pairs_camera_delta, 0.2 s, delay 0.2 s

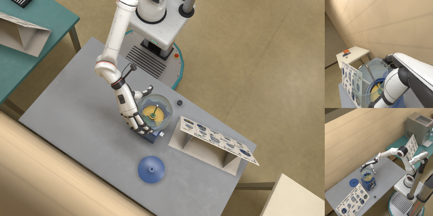R -50 13 1259, 68 24 69, -4 95 -29, 136, tips 23 -43 156, 30 163 168, 6 163 169, -18 158 168, -40 156 140. Base. Camera 2263, 14 -28 -95

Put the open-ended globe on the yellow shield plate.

position x=-1 y=-2 z=+2 thumb thumb_x=-1 thumb_y=-9 thumb_z=-6 index index_x=+0 index_y=+18 index_z=-17 middle middle_x=+0 middle_y=+17 middle_z=-15 ring ring_x=+1 ring_y=+20 ring_z=-17 little little_x=-2 little_y=+18 little_z=-17 | base forward=+0 left=+0 turn_left=+0.0
